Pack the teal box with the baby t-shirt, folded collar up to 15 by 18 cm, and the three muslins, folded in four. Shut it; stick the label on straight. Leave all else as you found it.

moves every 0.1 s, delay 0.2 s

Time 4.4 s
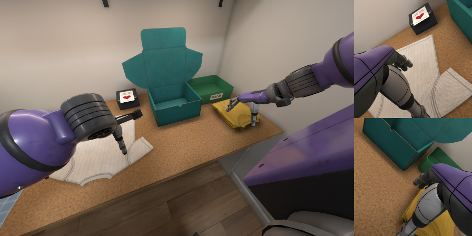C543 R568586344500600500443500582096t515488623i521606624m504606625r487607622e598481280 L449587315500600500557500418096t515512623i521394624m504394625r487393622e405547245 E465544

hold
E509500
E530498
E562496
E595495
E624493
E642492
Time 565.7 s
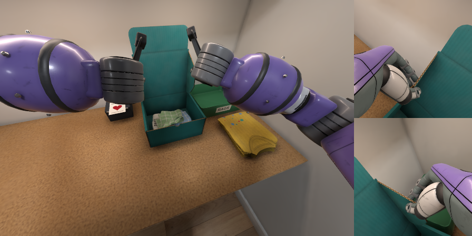C546 R517551364455557569584500554000t517540623i520556625m504554625r488559621e584547292 L467551347529557577594500465010t516464623i521437625m504440624r487438621e406519287 E500546

Li500504499
Lt499497499
R500503499 L501502498i500505499
R501505497 L502503495499501501500
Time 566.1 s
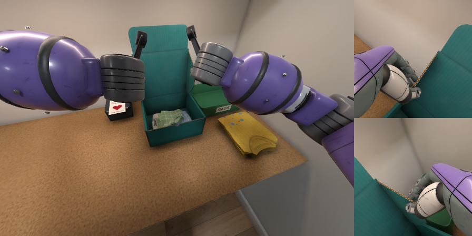C546 R517551364456557569584500554000t517540623i520556625m504554625r488559621e584546293 L468551347528557577594500466010t516464623i521437626m504440624r487438621e407518287 E500546

R502507494 L503505492497502502500
R503509491 L504507491496503502500t499500499i499503498m500497500r500497500
R503511490 L505509489495504501500t499503500i499502498m500496501
R503513489 L506511488495504502500t499505500m500496501
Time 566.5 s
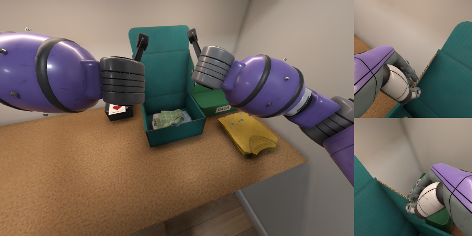C546 R518552361456557569584500554000t517540623i520556625m504554625r488559621e585547292 L468552345528560575593500464010t516464623i521437626m504440624r487438621e407519287 E500546

R503514489t498507497m500499499 L506512488495504502500t499506501i500502499
R504515489 L505512489495503502500
R503515490e507505494 L503512490495503502500i501501500
R503516490e506504494 L503513491495503502500
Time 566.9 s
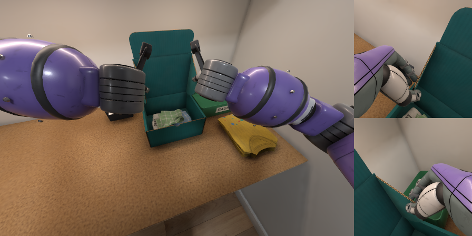C546 R519556356455557569584500554000t516540623i521556625m504554625r488559621e588550290 L471557340531565569591500459018t515470623i520437624m504436625r487435621e407520287 E500546

R503517491 L503514492495503502500i501500501
R503517491 L503514492495504502500t501500501
R502517492 L502514493496503502500m500499500e501500501
R502518493e504508494 L502515493496503502500i500499500e502502501
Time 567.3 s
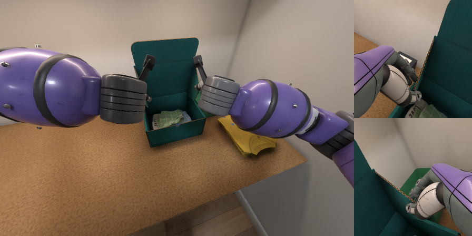C546 R521562352456557569584500554000t516540623i521556625m504554625r488559621e591552287 L472562335531571563590500456020t514471624i521437625m504436625r487435621e407521288 E500546

R502518493e503505494 L502515493e502506502
R502517494 L502515494
R501518494 L502516495
R501515496 L502513496
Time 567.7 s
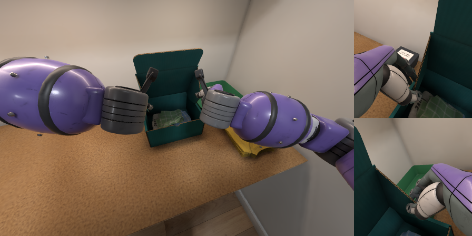C546 R522568348456557569584500554000t516540623i521556625m504554625r488559621e592555285 L473569332532574559588500452021t515471625i521435625m504435625r487435621e407523288 E500546

R501514497 L502512496
R501513497 L502512497
R500511498 L501510498
R500508499 L500506499i500501500
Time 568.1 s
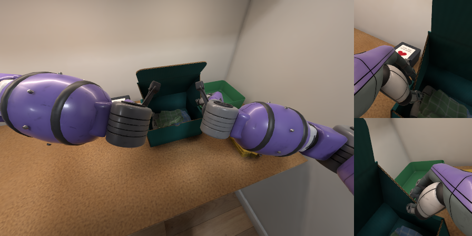C546 R523574346456557569584500554000t515540623i521556625m504554625r488559621e594558282 L474574330532574559588500452021t515471625i521435625m504435625r487435621e408527289 E500546

L500504500
hold
hold
hold
